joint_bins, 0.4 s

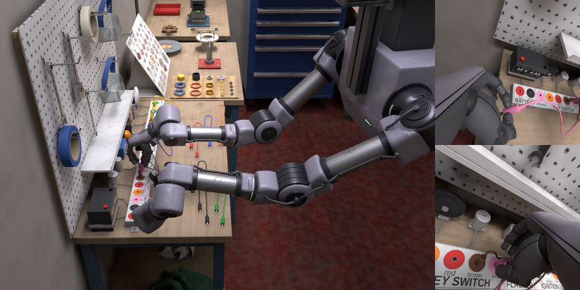R joints 40 -3 58 -24 -66 37, 697 -301 71, 4 -1 -100, 85 -53 4, 25, tips 15 27 125, 22 68 126, 5 67 125, -11 40 66, -27 38 60. L joints 49 -12 52 26 -79 40, 674 2 119, -29 -77 -56, -86 -5 51, 1, tips 15 -34 109, 22 -55 109, 5 -45 63, -12 -43 55, -28 -41 51. Torso joints 523. Base. Camera 679 994 1000, -16 -81 -56, -98 19 0

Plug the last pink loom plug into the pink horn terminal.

126 126 167 174 106 90 60 128 129 128 128 128 128 128 127 128 128 128 128 128 128 128 128 128 128 128 128 128 0 127 128 129 128 128 128 128 128 128 128 128 128 128 128 128 128 128 128 128
